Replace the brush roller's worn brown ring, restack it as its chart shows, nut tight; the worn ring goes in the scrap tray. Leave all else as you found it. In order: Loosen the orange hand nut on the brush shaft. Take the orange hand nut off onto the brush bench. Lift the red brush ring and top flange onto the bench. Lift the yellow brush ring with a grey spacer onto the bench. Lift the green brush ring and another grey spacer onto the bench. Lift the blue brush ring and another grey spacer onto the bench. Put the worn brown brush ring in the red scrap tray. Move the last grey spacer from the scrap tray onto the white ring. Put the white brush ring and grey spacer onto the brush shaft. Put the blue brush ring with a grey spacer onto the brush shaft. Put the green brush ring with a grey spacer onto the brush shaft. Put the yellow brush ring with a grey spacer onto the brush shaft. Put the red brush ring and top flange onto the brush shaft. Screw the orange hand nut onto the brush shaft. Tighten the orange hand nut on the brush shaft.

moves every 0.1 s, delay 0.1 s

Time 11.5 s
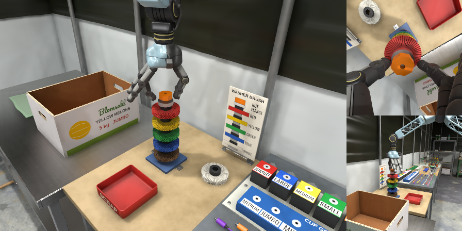C531 R490591443500600500400500495057t500458676i530618663m500539678r470618663e447465351

R500499500500547500500i500505496r500505496
R501500500500547500500
R501500500500547500500i500505496r500505496
R500500500500547500500
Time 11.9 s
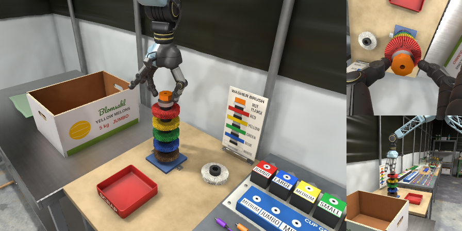C531 R490591443500600500421500561058t500458676i530622659m500539678r470622659e441463356

R500499500500547500500
R500499500499546500500
R501500500499546500500i500502498r500502498
R501500500500547499500
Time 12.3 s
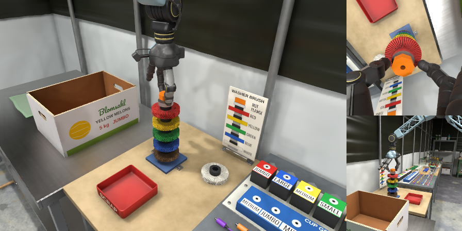C531 R490591443500600500481500598058t500458676i530623658m500539678r470623659e434461361

R500500499500547499500
R500499499500547500500
R501500499500547500500
R500500500500546500500
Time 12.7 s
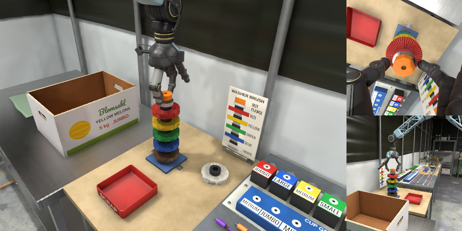C531 R490591443500600500558500581058t500458676i530623659m500539678r470623659e426460368

R499500499500546499500
R500500499500547499500
R501500499500547500500
R501500499500547500500
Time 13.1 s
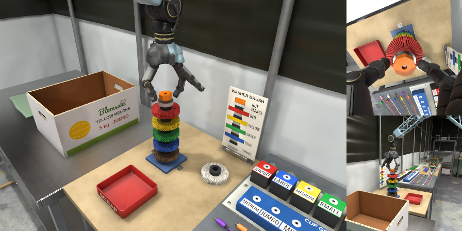C531 R490591443500600500595500532058t500458676i530623659m500539678r470623659e421460372

R500500500500546500500
R499500500500546500500
R500499499500547499500
R500499499500547499500
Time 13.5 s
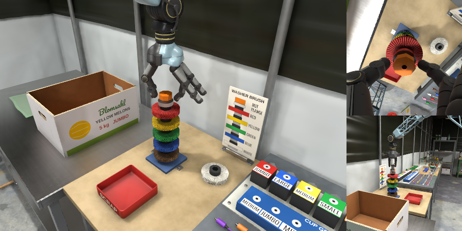C531 R490591443500600500592501462058t500458676i530623659m500539678r470623659e416462377

R499499500500547500500
R500500500500547500500
R500501500499546500500e483509516
R499500499499545500500
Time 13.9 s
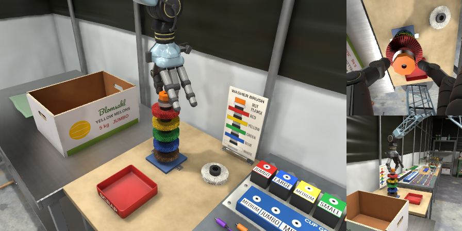C531 R490591443500600501544501410058t500458676i530623659m500539678r470623659e409464383

R499500500500545500500
R500500499500545500500
R500499500500545499500
R500500501500545499500t500503500i500502498m500497500r500502498
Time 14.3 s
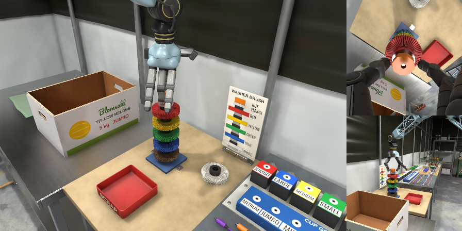C531 R490591443499600500476500403058t500458676i530623659m500539678r470623659e403468388

R499500500500544500500t500507500m500494500
R500500500500540500500t500510500m500490500
R500500500500524500500t500512500m500489500
R500500500t500503499i500502498m500496499r500502498
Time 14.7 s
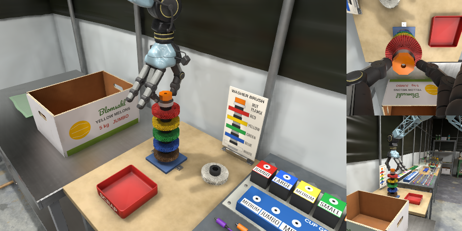C531 R490591443500600500421500438048t500463676i530622659m500534678r470622659e397471393

Rt500507498i500499500m500490497r500499500
Rt500513496i500496503m500480493r500496503
R500500499499495500500t500517495i500493505m500476492r500493505
R500499499500479500500i500494504r500494504
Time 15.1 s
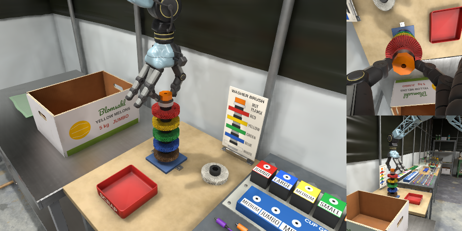C531 R490591443500600500418500443040t500466676i530616665m500529677r470616665e397472393

R500499499500463500500t500519495i500496503m500475492r500496503
R501499499500456500500
R501499499500454500500i500501499r500501499e511493491
R501500499500454500500
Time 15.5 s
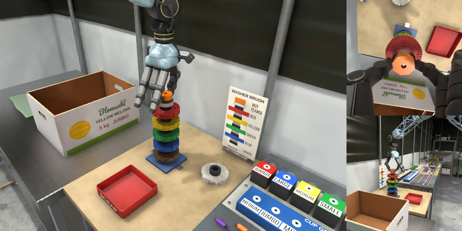C531 R490591443500600500460500408039t500467676i530608670m500530677r470608670e402468389

R501500499500455500500
R501500499500455501500
R501500500500455501500
R501500500500455500500
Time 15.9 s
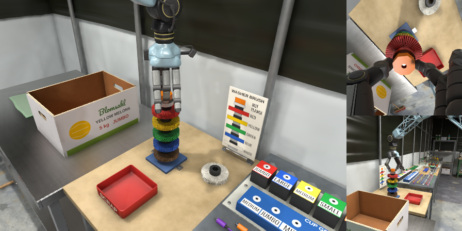C531 R490591443500600500528500404039t500468676i530604673m500530678r470603673e408465384

R501500500501454500500
R501500500501453500500
R501500501500453500500
R501500501500453500500
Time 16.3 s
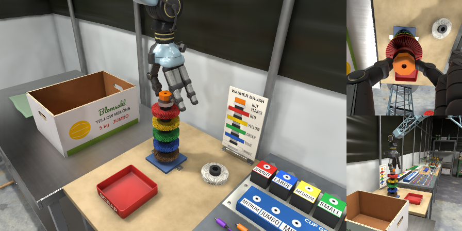C531 R490591443500600500584500445039t500468676i530603673m500530678r470603673e414462379

R500500501500452501500
R500500502500452501500
R500500502500453501500
R499500502500453501500
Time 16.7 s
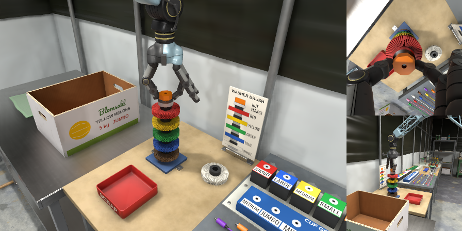C531 R490591443500600500600500506039t500468676i530603673m500530678r470603673e419461374

R499501502500453501500
R499501502501453501500
R498500502501452501500
R498500502500452500500
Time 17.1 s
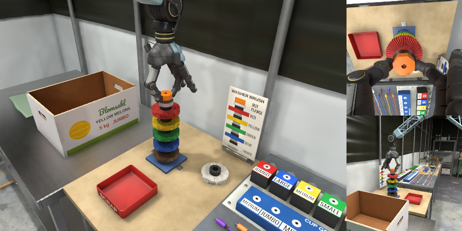C531 R491590443500600500571500570038t500468676i530603673m500530678r470603673e426460369

R498501502500453500500
R497501502500453501500
R497501501500453501500
R497501501500452501500
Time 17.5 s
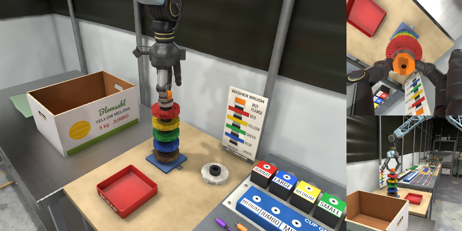C531 R491590443501600500498500600038t500467676i530603673m500529678r470603673e434460361

R497501501499452501500
R497501501499453501500
R496501500500453501500
R497501500500453501500
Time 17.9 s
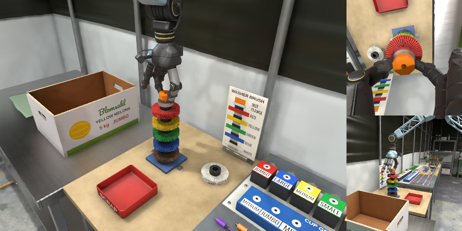C531 R491590443500600500439500579038t500467676i530603673m500529678r470603673e439462358

R497501500500453501500
R497501499500454500500
R497501499500455500500
R497501499499455501500
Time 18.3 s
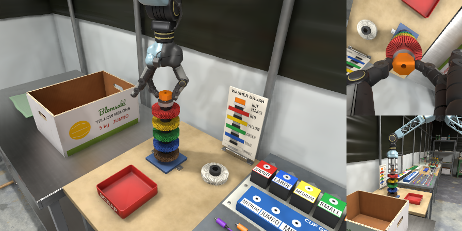C531 R490590443501600500402500520038t500467676i530603673m500529678r470603673e445464352

R498501499499455501500
R498501499500455501500
R498501499500456501500t500512497i500503498m500483495r500503498
R498501500500459501500t500503499i500501500m500496499r500501500
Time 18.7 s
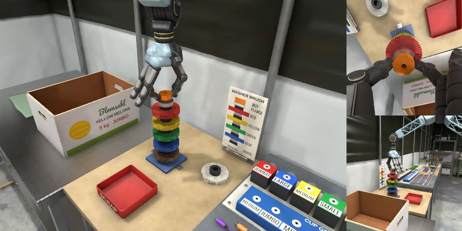C531 R490590443500600500412500453038t500467676i530603673m500529678r470603673e451468347

R498501500500465500500t500499500m500501500
R498501500500476500500
R499501500500492500500t500499500
R500501499500517500500t500499500m500501500
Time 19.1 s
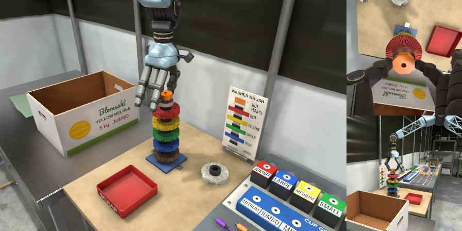C531 R490590443500600500446500416042t500465676i530603673m500531678r470603673e455470344

R500501499500537500500t500496500i500501500m500504500r500501500
R500500500500545500500t500492500i500510493m500509500r500510493
R500499500500546500500t500492499i500511492r500511492
R500499500500545500500i500515488m500505500r500515488
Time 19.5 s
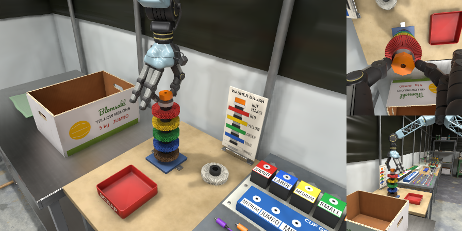C531 R490590443500600500416500446050t500461676i530606671m500535678r470606671e452468347

R500499500500545500500t500499500i500514489r500514489
R499500501500545500500i500511491r500510492
R500500500500546499500i500506495
R500500500500547499500t500501500i500505496r500505496
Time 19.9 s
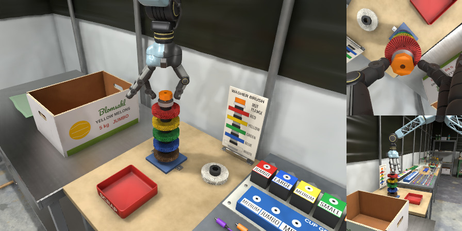C531 R490591443500600500402500521059t500457676i530616664m500539678r470616664e444464353

R500499500500547500500
R501500500500547500500i500505496r500505496
R501500500500547500500i500505495r500505496
R500499500500547500500i500504496r500504496
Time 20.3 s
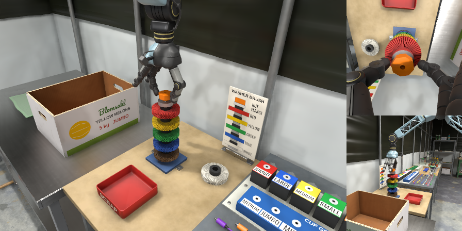C531 R490591443500600500434500575058t500458676i530620661m500539678r470620661e439462357

R500499500500547500500i500504496
R501500500500547500500r500504496
R501500499499547500500
R500500499499546500500
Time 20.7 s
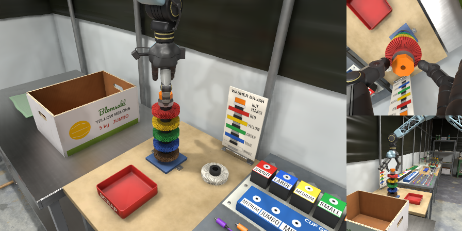C531 R490590443500600500509500600058t500458676i530621661m500539678r470621661e431460364

R500500500500546499500
R500500499500547499500
R500499499500547500500
R500500500500547500500r500505496
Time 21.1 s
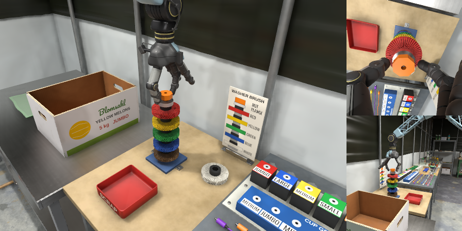C531 R490590443500600500572500569058t500458676i530621660m500539678r470621660e425460369

R501500499500547499500e482502515
R500500499500547499500i500505496r500503497
R499499500500547500500
R500500499500546500500
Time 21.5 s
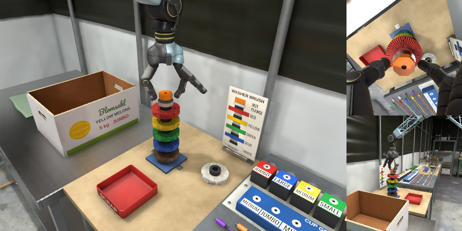C531 R490590443500600500599500513058t500458676i530621660m500539678r470625657e419461374

R501500499500546500500i500501499
R500499500500547500500
R500499500500547499500
R500500499500546499500
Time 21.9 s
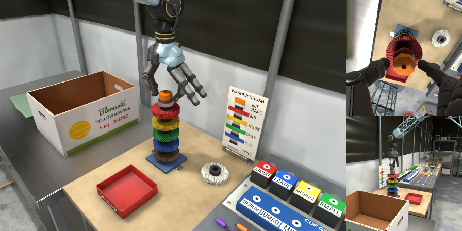C531 R490590443500600500578500437058t500458676i530625657m500539678r470625656e412463380

R499500499500546500500
R499500500500545500500
R500500500499545500500
R500500500499545500500
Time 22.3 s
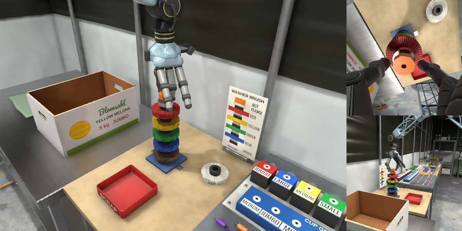C531 R490590443500600501527501404058t500458676i530625657m500539678r470625656e407465384

R500500500500544500500
R500500499500544500500
R500499500500545499500t500503500m500497500
R499500501500545499500t500507500m500493500e484511514
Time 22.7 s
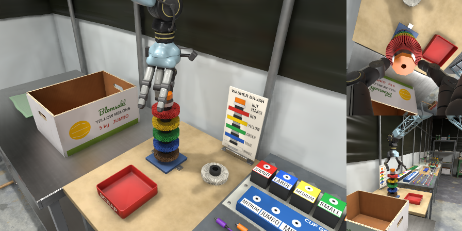C531 R490590443500600500460500408058t500458676i530625657m500539678r470625656e402468389

R499500500500541500500t500510500m500490500
R500500500500524500500t500512500m500489500
Rt500502499i500499501m500497499r500499501
Rt500507498i500496503m500490497r500495505
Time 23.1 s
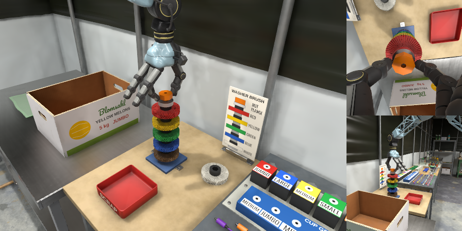C531 R490590443500600500418500443044t500464676i530625657m500532678r470625656e397472394

Rt500513496i500493506m500480493r500493506
R500500499500495500500t500517495i500493506m500476492r500493506
R500499499500479500500i500492506r500492506
R500499498500462500500t500519495i500492506m500475492r500492506
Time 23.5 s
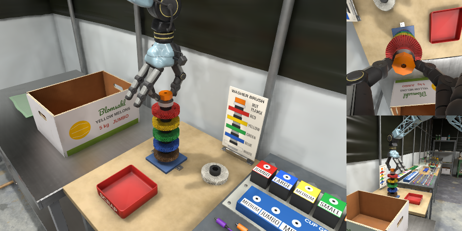C531 R490591443500600500419500441041t500465676i530619662m500530677r470619662e397472393

R501499499500455500500i500492506r500492506
R501499499500455500500i500492505r500492505
R501499499500455500500t500518495i500492505r500492505
R501500499500455500500i500493504r500492505
